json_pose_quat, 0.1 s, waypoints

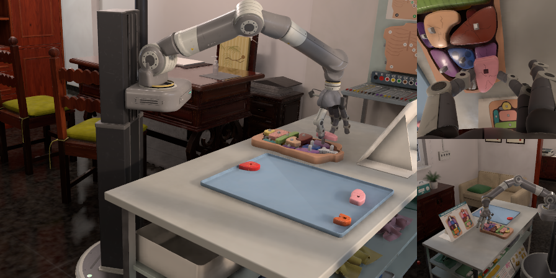R 730 113 905, 0 0 -100, 62 78 0, 45, tips 0 -36 176, 30 97 176, 0 33 178, -30 95 176. Base. Camera 596 -1759 1450, -17 93 -31, 98 19 4
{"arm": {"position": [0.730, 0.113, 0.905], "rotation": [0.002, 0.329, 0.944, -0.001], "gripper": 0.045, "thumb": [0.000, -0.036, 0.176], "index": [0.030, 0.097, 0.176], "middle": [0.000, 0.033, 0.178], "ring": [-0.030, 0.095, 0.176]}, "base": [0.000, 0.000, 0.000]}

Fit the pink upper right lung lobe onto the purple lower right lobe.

{"arm": {"position": [0.729, 0.114, 0.900], "rotation": [0.002, 0.333, 0.943, -0.001], "gripper": 0.031, "thumb": [0.000, -0.023, 0.173], "index": [0.030, 0.096, 0.176], "middle": [0.000, 0.012, 0.172], "ring": [-0.030, 0.096, 0.176]}}
